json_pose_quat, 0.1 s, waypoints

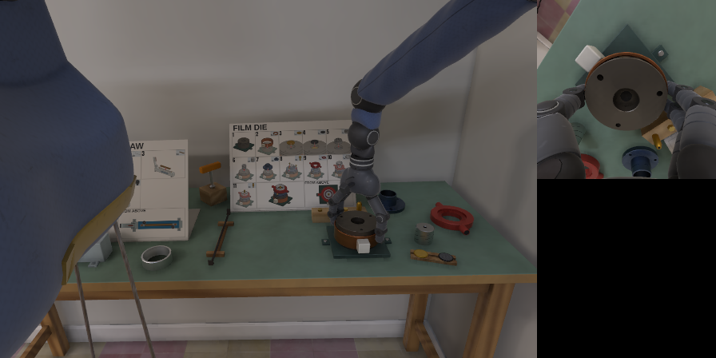R 634 -530 875, 0 0 -100, 64 77 -1, 118, tips 0 -72 177, 15 69 179, -15 68 179. Base. Camera -254 -434 1410, 90 15 -41, 15 -99 -4
{"arm": {"position": [0.634, -0.530, 0.875], "rotation": [0.001, -0.342, -0.940, 0.003], "gripper": 0.118, "thumb": [0.000, -0.072, 0.177], "index": [0.015, 0.069, 0.179], "middle": [-0.015, 0.068, 0.179]}, "base": [0.000, 0.000, 0.000]}

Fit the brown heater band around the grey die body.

{"arm": {"position": [0.634, -0.530, 0.867], "gripper": 0.104, "thumb": [0.000, -0.050, 0.178], "index": [0.015, 0.053, 0.180], "middle": [-0.015, 0.051, 0.179]}}
